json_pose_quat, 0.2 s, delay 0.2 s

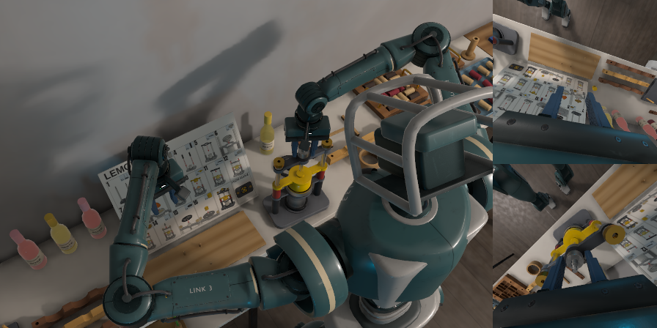R 384 -39 280, 0 0 -100, 47 88 0, 38. L 399 361 331, 0 0 -100, -9 100 0, 42. Base. Camera -216 492 1321, 50 -29 -81, -52 -86 -1
{"right": {"position": [0.384, -0.039, 0.280], "rotation": [0.002, 0.242, 0.970, 0.001], "gripper": 0.038}, "left": {"position": [0.399, 0.361, 0.331], "rotation": [0.001, 0.045, -0.999, 0.000], "gripper": 0.042}, "base": [0.000, 0.000, 0.000]}

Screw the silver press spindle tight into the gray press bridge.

{"right": {"rotation": [0.001, -0.231, 0.973, -0.001]}}
